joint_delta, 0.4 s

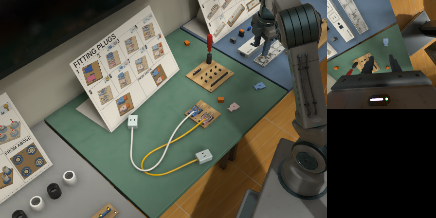R joints 16 23 -46 103 18 63 61, 344 -376 950, 0 0 -100, -76 65 0, 44. Torso joints 411. Base. Camera 147 788 1932, 30 -57 -76, -90 -44 -2

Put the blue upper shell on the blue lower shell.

R539554525606573361418500 B500500500
